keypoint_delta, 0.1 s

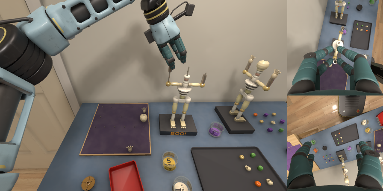R 375 104 126, 0 100 0, -94 0 34, 112, tips 19 -66 131, 19 66 131, -19 66 131, -19 -66 131. L 100 176 410, 46 88 9, 19 0 -98, 7, tips 19 12 131, 19 -12 131, -19 -12 131, -19 12 131. Base. Head 20 37. Camera 480, 0 61 80, 100 0 0

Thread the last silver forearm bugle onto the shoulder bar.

R500500500500500500500500500i500500500m500500500r500500500 L500506500501499496499499504t500500500i500500500m500505498r500495498 B500500500
